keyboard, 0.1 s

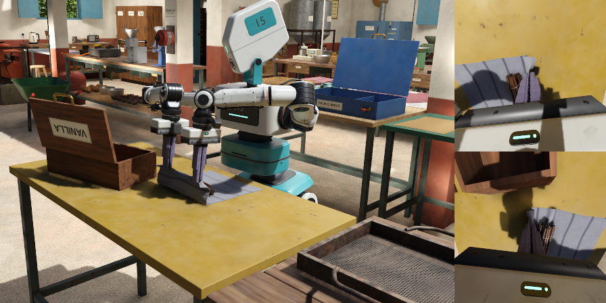R -202 501 1608, -8 99 -8, 75 11 65, 3. L -88 500 1477, -8 99 -7, -75 -11 -65, 3. Base. Camera 1379, 0 27 96, 100 -2 0

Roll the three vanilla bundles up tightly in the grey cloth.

R> d13 f1 w11 k2 j2 z2 L> d13 f1 w11 k2 j2 z3
